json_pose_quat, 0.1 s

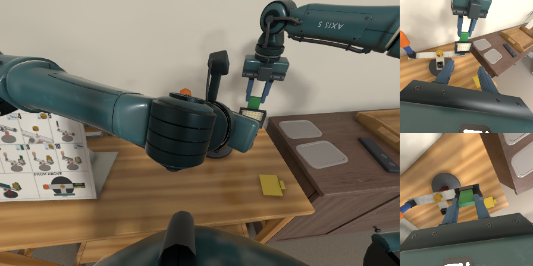R 533 -228 230, 2 0 -100, -33 -94 0, 35. L 367 -116 277, 66 -56 -51, -64 -76 0, 56. Base. Head -6 43. Camera 112 -8 488, 73 -7 -68, -10 -100 0
{"right": {"position": [0.533, -0.228, 0.230], "rotation": [0.001, 0.986, -0.167, 0.011], "gripper": 0.035}, "left": {"position": [0.367, -0.116, 0.277], "rotation": [0.171, 0.815, -0.297, 0.467], "gripper": 0.056}, "base": [0.000, 0.000, 0.000], "head": [-0.099, 0.750]}

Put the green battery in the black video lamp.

{"right": {"position": [0.533, -0.228, 0.227], "gripper": 0.000}, "left": {"rotation": [0.171, 0.816, -0.296, 0.467]}, "head": [-0.097, 0.750]}
